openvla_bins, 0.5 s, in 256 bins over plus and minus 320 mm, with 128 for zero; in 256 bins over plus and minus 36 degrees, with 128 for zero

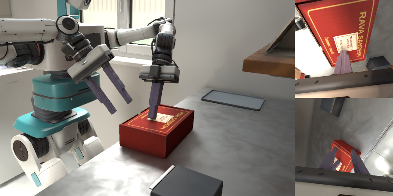R -80 18 751, 57 81 11, -79 51 35, 50. L 17 56 855, -17 97 -18, 88 7 -47, 0. Base. Camera 404, 3 -95 -30

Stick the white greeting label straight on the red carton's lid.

128 128 128 128 128 128 100 132 124 135 128 128 128 3 128 128 128
